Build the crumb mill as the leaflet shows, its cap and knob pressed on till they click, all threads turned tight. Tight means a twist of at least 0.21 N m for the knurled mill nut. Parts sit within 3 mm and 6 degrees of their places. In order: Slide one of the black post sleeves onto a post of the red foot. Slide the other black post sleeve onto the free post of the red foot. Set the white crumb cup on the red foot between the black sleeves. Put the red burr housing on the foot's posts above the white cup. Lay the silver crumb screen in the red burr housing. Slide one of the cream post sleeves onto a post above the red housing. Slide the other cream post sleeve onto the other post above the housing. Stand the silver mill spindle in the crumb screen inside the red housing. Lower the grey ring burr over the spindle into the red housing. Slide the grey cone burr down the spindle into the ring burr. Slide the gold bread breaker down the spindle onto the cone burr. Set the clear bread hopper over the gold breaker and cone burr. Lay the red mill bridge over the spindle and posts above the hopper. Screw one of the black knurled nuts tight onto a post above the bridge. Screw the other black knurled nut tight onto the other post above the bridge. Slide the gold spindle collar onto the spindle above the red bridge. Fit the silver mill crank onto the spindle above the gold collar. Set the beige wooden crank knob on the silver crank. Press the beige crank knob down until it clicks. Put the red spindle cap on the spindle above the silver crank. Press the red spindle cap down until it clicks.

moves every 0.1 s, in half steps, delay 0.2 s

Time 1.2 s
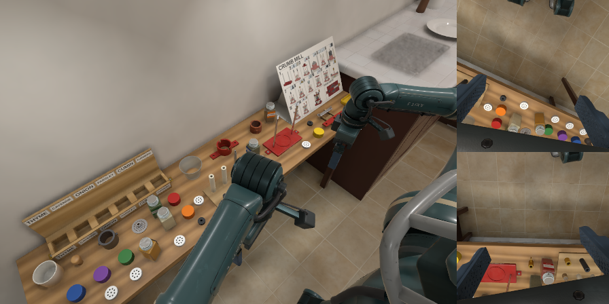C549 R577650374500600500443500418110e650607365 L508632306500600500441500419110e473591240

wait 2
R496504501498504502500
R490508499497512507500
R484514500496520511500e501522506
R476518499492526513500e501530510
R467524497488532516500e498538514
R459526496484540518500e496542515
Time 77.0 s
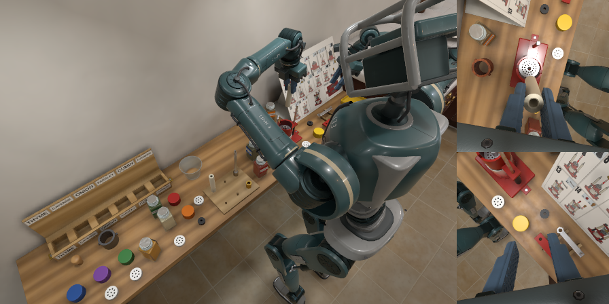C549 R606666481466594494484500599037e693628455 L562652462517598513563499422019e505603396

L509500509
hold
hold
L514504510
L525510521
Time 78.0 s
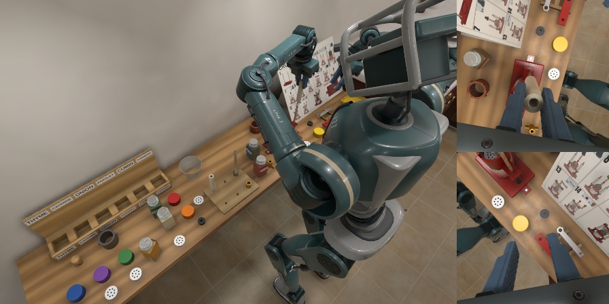C549 R606666481466594494484500599037e693628455 L569656468517598513563500422019e513606401

L500518500
L500516500
L500516500
hold
hold
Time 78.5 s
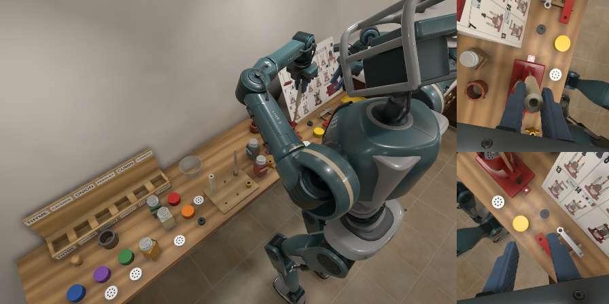C549 R606666481466594494484500599037e693628455 L569661468517598513563500422019e513608402

L498500500
hold
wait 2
L502530500
L502560500
L500580500
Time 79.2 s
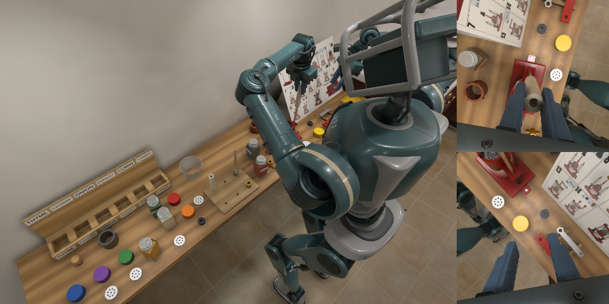C549 R606666481466594494484500599037e693628455 L569662468517598513563500422019e512609402

L500584500
L500582500
L502574500
L500552500
L500530500e502508502
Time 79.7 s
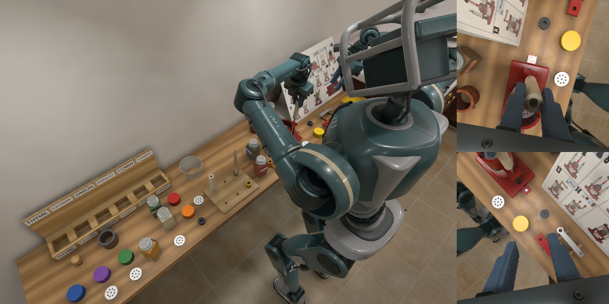C549 R606666481466594494484500599037e693628455 L570685468517598513563500422019e512619404

L500512500
hold
hold
L500506500498500500510
L500506500498500500509
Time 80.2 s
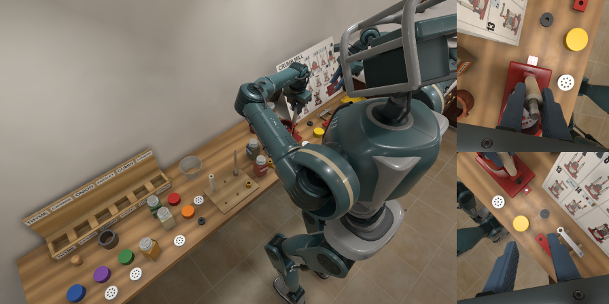C549 R606666481466594494484500599037e693628455 L570688468517598513563500422019e512620404

L500504500500500500500
hold
L498494498
L495472497
L488452490500500500518
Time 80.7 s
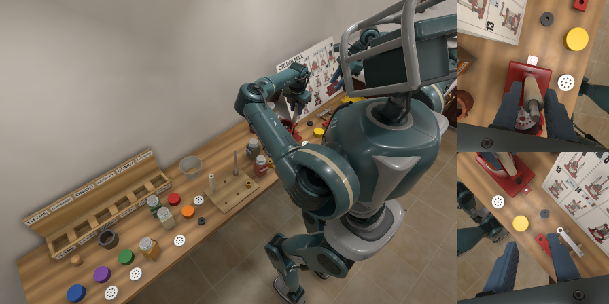C549 R606666481466594494484500599037e693628455 L569688468517598513563500422028e512620404

L468450474498500502500
L449464457
L429482444496500503500
L420494435496500503500
L415500429497500505500
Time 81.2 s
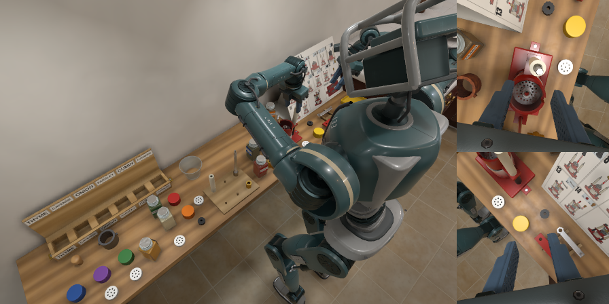C549 R606666481466594494484500599037e693628455 L559679460515598512563500422046e501613397

L415502428495500505500
L415502429495500505500
L415500431495500505500e443486427
L415500429495500505500
L415500429495498505500
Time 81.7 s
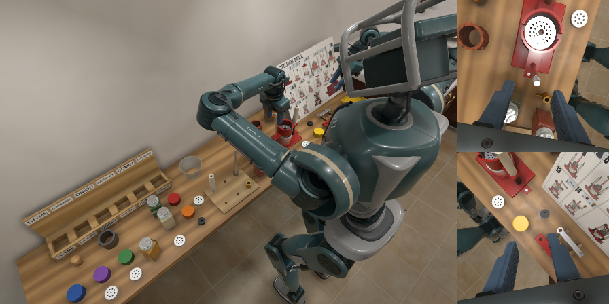C549 R606666481466594494484500599037e693628455 L535679440511599509563500423046e483611379

L415502429495500505500
L415504429497500505500
L415506429497500505500
L415510429495500505500e471504411
L415514429495500505500e480504416
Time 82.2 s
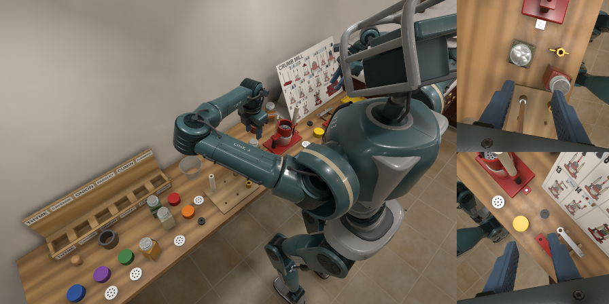C549 R606666481466594494484500599037e693628455 L515680424508599506564500423046e471611357

L417518431495500505500
L417524431495498505500
L419526431495500505500
L419528431495500505500
L422526435497500505500
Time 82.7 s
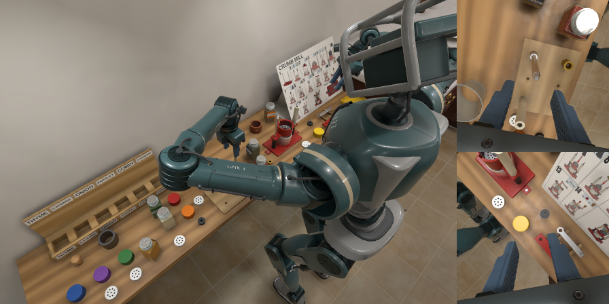C549 R606666481466594494484500599037e693628455 L490685404503600502564499423046e467615334

L431524443497498505500
L449518457e506506455
L473510478498500502500e503502481
Le501498496
L500500500
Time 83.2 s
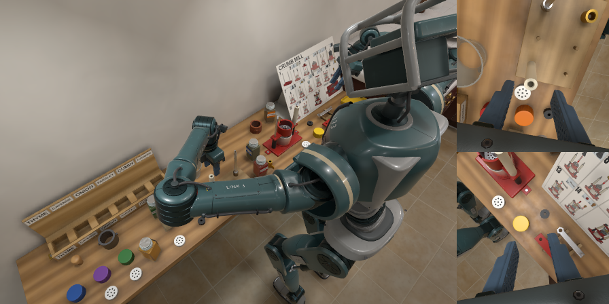C549 R606666481466594494484500599037e693628455 L477690393501600500564500423046e468619320

hold
L500502500
L498524500
L498548500500500502500
L498562500
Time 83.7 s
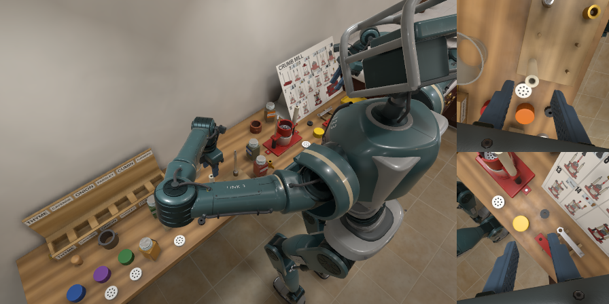C549 R606666481466594494484500599037e693628455 L477693393500600500564500423046e468619320

L500560500
L500548500
L500532500
L500516500500500500500
hold
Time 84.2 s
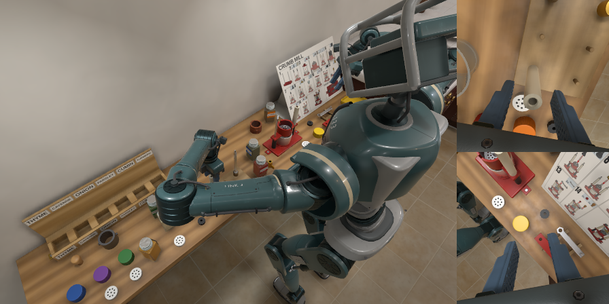C549 R606666481466594494484500599037e693628455 L477705393500600500564500423046e467624323

hold
L500500500500500500467
hold
hold
hold
hold
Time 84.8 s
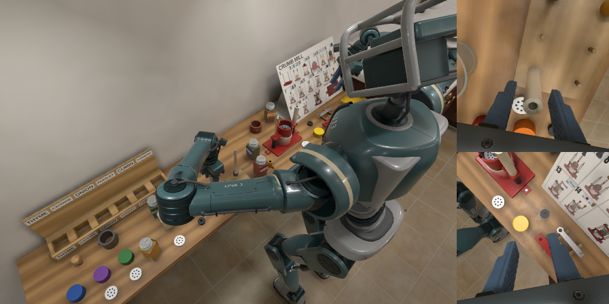C549 R606666481466594494484500599037e693628455 L477706393500600500564500423031e467624323

hold
L500494500
L500472500500500500493
L500448500
L505430503
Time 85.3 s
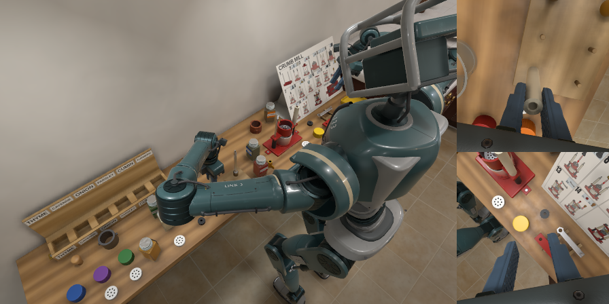C549 R606666481466594494484500599037e693628455 L477705393500600500564500423019e467623323

L509422509500500500504e504472497
L519410517e503464508
L528402524e504458516
L537402531
L546408538
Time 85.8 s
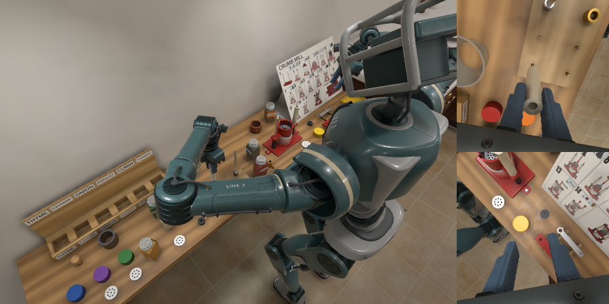C549 R606666481466594494484500599037e693628455 L480685396500600500564500423019e468616323

L558422548500500498500
L567434557
L574442562e513454575
L576446562e520454580
L576450564e526456581
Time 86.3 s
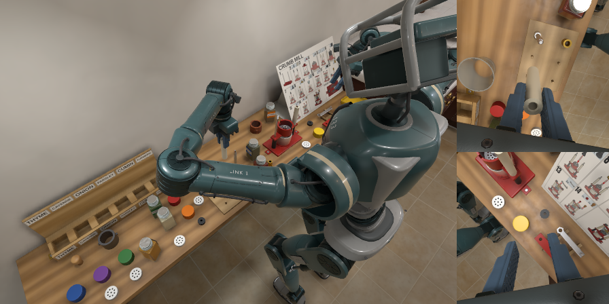C549 R606666481466594494484500599037e693628455 L496662409500600500564500423019e470604338

L576452564e532460580
L578456565502502500500e538464581
L580464567e544470582
L583480569e549478586
L583494571e553486587
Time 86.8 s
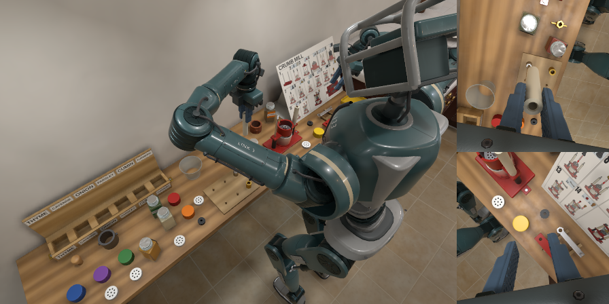C549 R606666481466594494484500599037e693628455 L517650426500600500563500423019e479594360

L583510571500500498500e555496587
L580518567
L569518557
L553514543
L528508524
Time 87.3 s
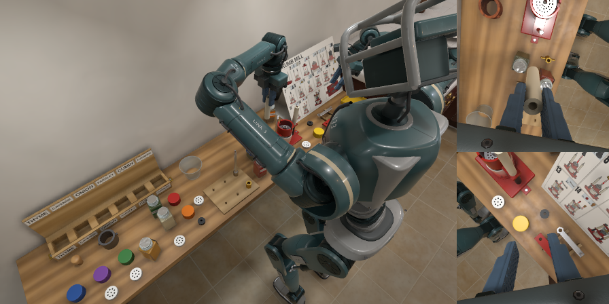C549 R606666481466594494484500599037e693628455 L536652441501600499563499423019e493593381

hold
hold
hold
L514504510
L523510519500500502500
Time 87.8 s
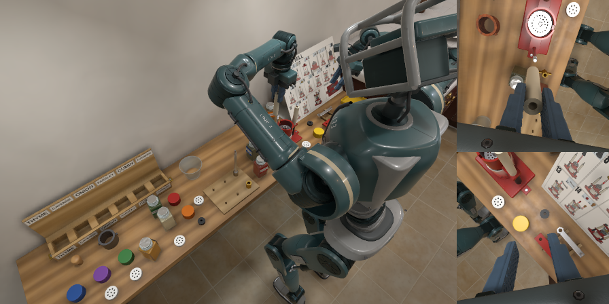C549 R606666481466594494484500599037e693628455 L541653446501600500563499423019e496594384

L520518515
L507522505
L500520500
L498518500
L500518500
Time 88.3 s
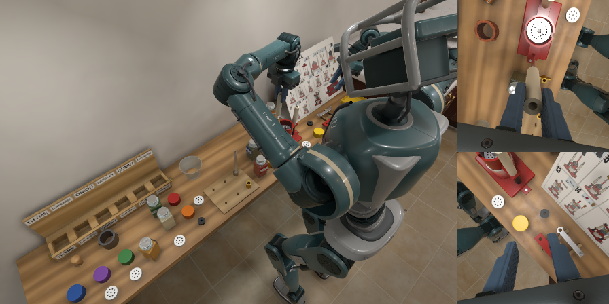C549 R606666481466594494484500599037e693628455 L545657448500600500563500423019e499596388

L500518500
L500516500
L500514500
L500510500
hold
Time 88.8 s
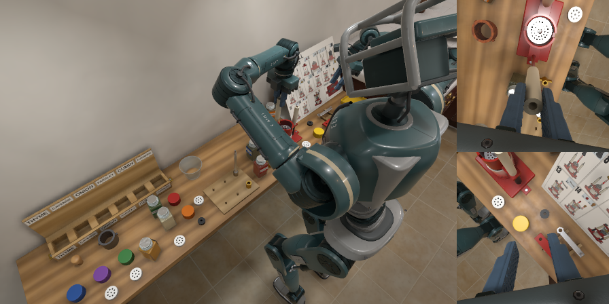C549 R606666481466594494484500599037e693628455 L544662448500600500563500423019e498598389

hold
hold
L500528500
L500560500
L500582500e498530514
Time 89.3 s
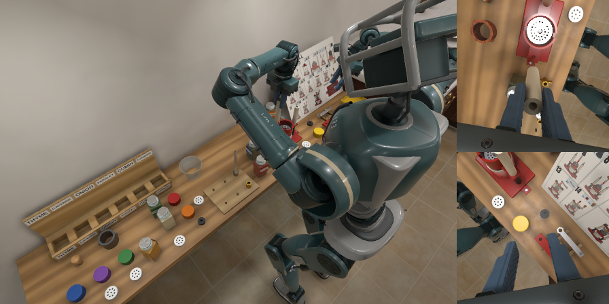C549 R606666481466594494484500599037e693628455 L544664448500600500563500423019e498599389

L500584500
L500580500
L500574500
L500552500
L500530498
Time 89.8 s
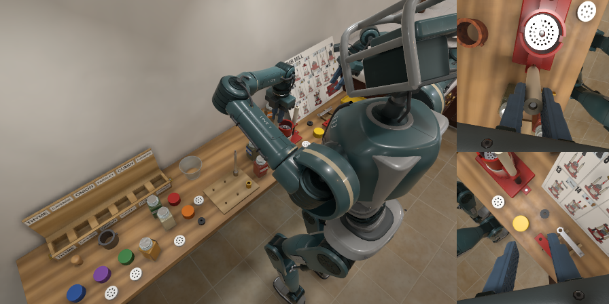C549 R606666481466594494484500599037e693627455 L545687448500600500563500423019e498608393

L500512498
hold
hold
L500504500498500500510
L500504500498500500509
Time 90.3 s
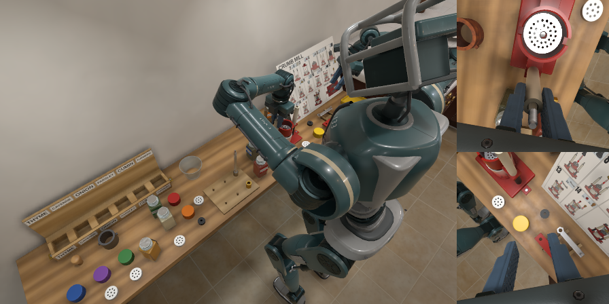C549 R606666481466594494484500599037e693627455 L545688448500600500563500423019e498610393

L500502500500500500500
hold
L500494500
L500470500
L500442500500500500540
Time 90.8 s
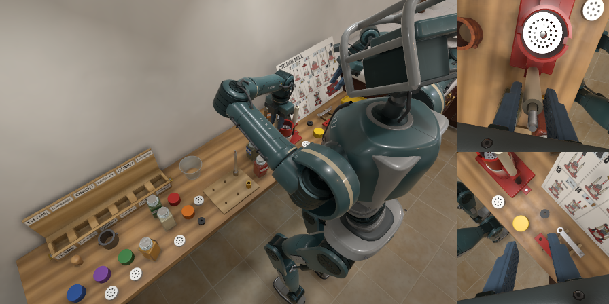C549 R606666481466594494484500599037e693628455 L545689448500600500563500423028e498610394

L500420500500500500540
L500408500500500500540
L500396500500500500540
R495500497 L500388500500500500534
R475500483 L500384500e515446480
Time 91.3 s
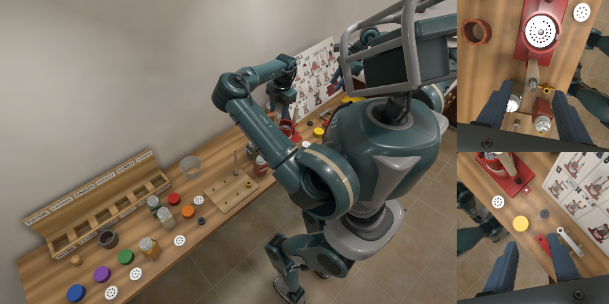C549 R606666481466594494484500599037e693628455 L545665448500600500563500423063e498600390

R451500467 L500386500500498500500
R427500454 L493388495
R415500446 L482392486500498498500
R408500441 L459410470504490497500
R408500439 L437432455508480497500
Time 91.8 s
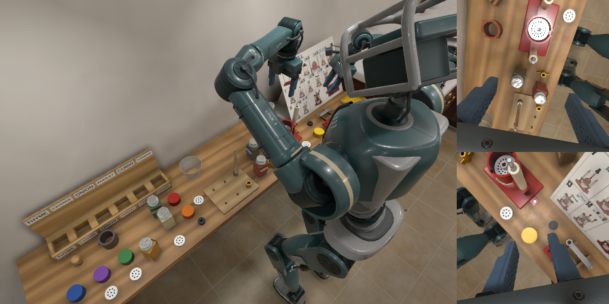C549 R590666470466594494484500599037e684629464 L542636446501600501565500424084e501588384

R408500439 L419462441510474497500
R408500439e401482553 L410484436510472497500e434496407
R410502440e393476546 L408498435508472497500e437504402
R411502442e386482539 L410500434508472497500e443514401
R410506440 L408502435508474497500e449522400
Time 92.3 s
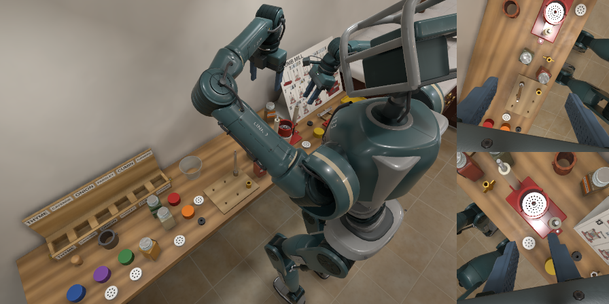C549 R566666455466594495484500599037e659627479 L520629431502600509581504441084e486585362

R410508440 L408500435510474497500e457526399
R410512440 L407500433510474497500e465530400
R410512440 L409500432508474497500e472536403
R412514440500500500500 L408500435508474497500e479538408
R413514442 L408502435508472497500e485540411
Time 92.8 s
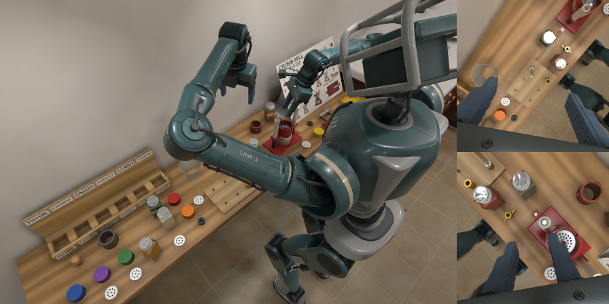C549 R543669439466594494484500599037e627626484 L496629414502598518593505462084e475593336

R411516442 L408502435510474497500e492542414
R410516440 L407500433510474497500e496544420
R412516440 L407498433508474497500e502542427
R412516440 L408500435508474497500e505538437
R413516442 L408502435508474497500
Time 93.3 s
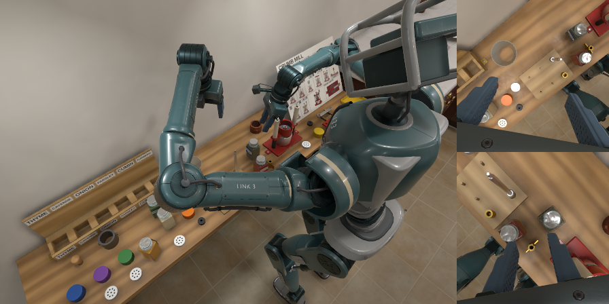C549 R522673425467594495484500599037e598626476 L474629399501596526599504484084e473604314

R415514444 L408502435510472497500
R428512452 L408512435510472497500
R446508465 L410524436510472497500
R471504482 L414540440508472501500
L419554445508472503500
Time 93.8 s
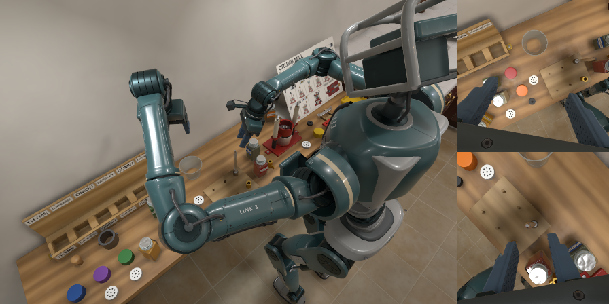C549 R503676412467594495484500599037e579627463 L449631382497594534600500508084e475615300

R498500500 L426570450509472505500
R500500502 L433580453509472507500
L435586457507472507500
L437586457507472505500
L437586457509472505500
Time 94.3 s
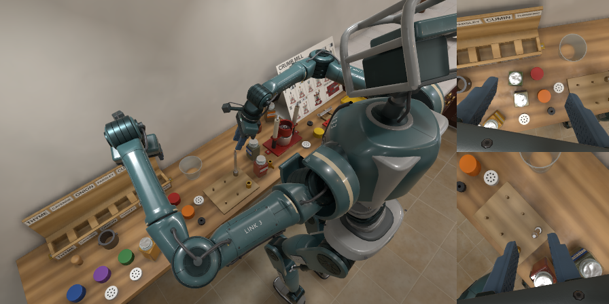C549 R501676411466594495484500599037e578628462 L430649369484590539594502533084e480627289

L437588457509474507500
L437586457509474507500
L439586456507474505500e512518488
L439586454509472505500
L437586455509472507500
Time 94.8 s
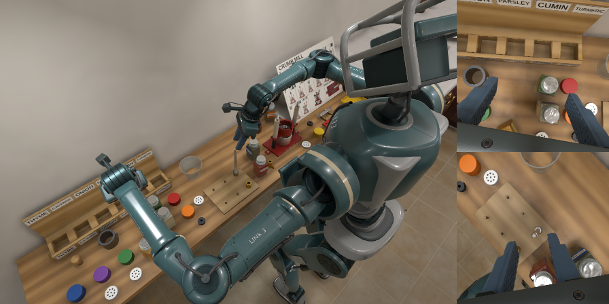C549 R501676411466594495484500599037e578628462 L414672358470586541584503555084e484632283

L437586455509474507500
L437584457507474507500
L437584457507474505500
L441578458509474505500
L462550473505484505500
